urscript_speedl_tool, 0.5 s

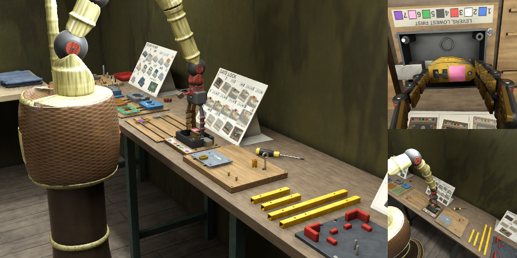R 6 733 2109, 0 100 0, -51 0 86, 81. Base. Camera 801, 0 33 94, 100 1 0

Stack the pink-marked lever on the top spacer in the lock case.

speedl(in_tool([0.000, 0.001, 0.022, 0.00, 0.00, 0.00]), a=5)
rq_move(121)
set_base([0.000, 0.000, 0.000])
